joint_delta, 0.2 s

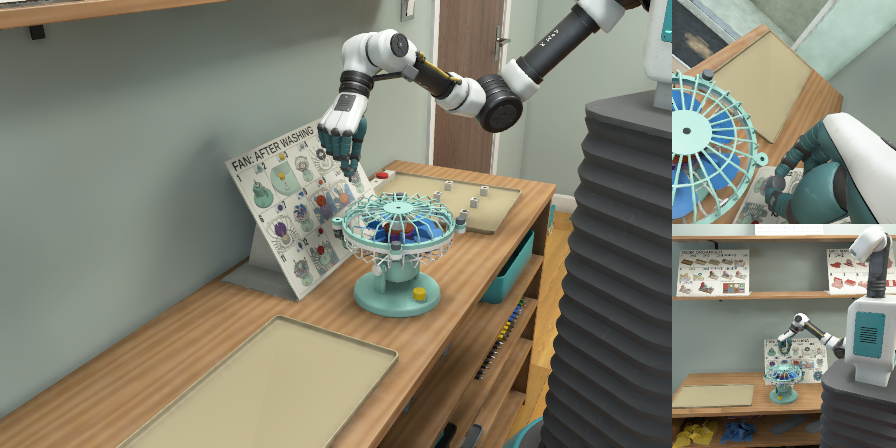R joints 27 27 96 47 -89 -26, 533 -320 243, 0 0 -100, 82 57 0, 4, tips 16 33 124, 16 59 125, 7 45 63, -10 43 56, -22 42 51. Torso joints 455. Base. Camera 1081 652 627, -43 -81 -41, -88 48 -2

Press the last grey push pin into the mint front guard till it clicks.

R575454377516472334496t501510497i501490497m500500500r500499500l500500500 B500500500
